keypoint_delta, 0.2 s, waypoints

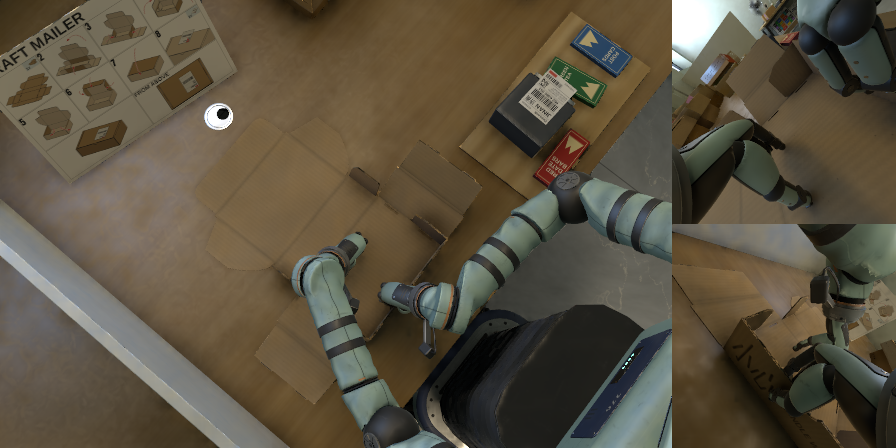R 119 1376 145, 6 100 -5, -86 8 50, 0, tips 13 30 103, 18 40 102, 2 39 103. L 40 1407 244, -1 100 0, -57 0 -82, 42, tips 11 -2 105, 11 -76 107, 5 -38 55. Base. Camera 1422, 0 98 21, 100 0 0

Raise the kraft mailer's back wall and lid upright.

R498506502500500500500500500t504528485i498489493m502495496 L489450490499500495505500505t502503500i501493498m500501508 B501501500
